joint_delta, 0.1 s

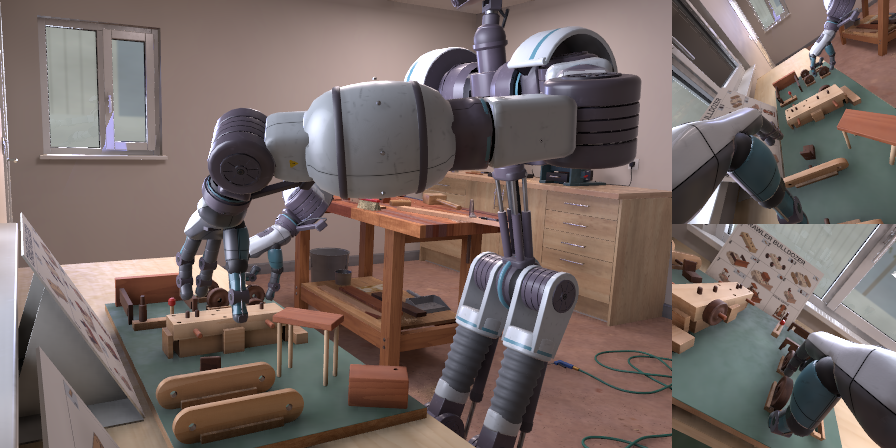R joints 47 64 -70 129 8 -64 78, 537 -227 53, 15 1 -99, 99 0 15, 42, tips 21 15 153, 22 101 155, 9 54 93. L joints 88 48 -84 76 115 -63 -62, 765 249 189, 1 -1 -100, -17 99 -1, 119, tips 22 14 152, 30 -130 154, 6 -130 154. Torso joints 546. Base. Camera 1010 1079 437, -46 -87 -15, -89 46 3

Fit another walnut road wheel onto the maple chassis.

R499500500499499500500493t501507500i500494500m500500500
